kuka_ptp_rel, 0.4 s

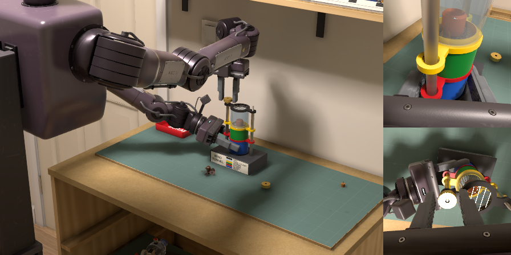R joints 67 -12 7 28 -67 -102 -122, 657 -56 218, 0 0 -100, 28 -96 0, 33. L joints 60 6 -110 36 16 31 -102, 656 -101 78, 36 -88 -31, -93 -37 0, 54. Torso joints 865. Base. Camera -756 -1175 910, 68 61 -40, 67 -74 0

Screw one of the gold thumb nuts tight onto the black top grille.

R: PTP_REL {A1 3.62, A2 1.33, A3 -3.60, A4 -6.08, A5 -3.89, A6 4.59, A7 -22.43}
R: GRIP(15.2)
L: PTP_REL {A1 -0.02, A2 -0.03, A3 0.01, A4 -0.06, A5 0.00, A6 0.04, A7 0.00}
L: GRIP(44.6)
